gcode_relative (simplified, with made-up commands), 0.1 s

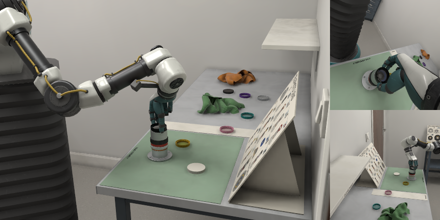R 444 -322 114, 0 1 -100, -1 100 1, 49, tips 15 13 124, 24 77 125, 6 77 126, -10 40 66, -21 39 59. Base. Camera 159 -1483 604, 24 91 -34, 96 -27 -3

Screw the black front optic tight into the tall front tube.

G91 G1 X0.0 Y0.0 Z0.0 A0.0 B0.0 C0.0 S32.2
M100 (thumb) 0.0 2.5 -0.6
M100 (index) 0.0 -1.2 -0.1
M100 (middle) 0.0 -1.2 0.0
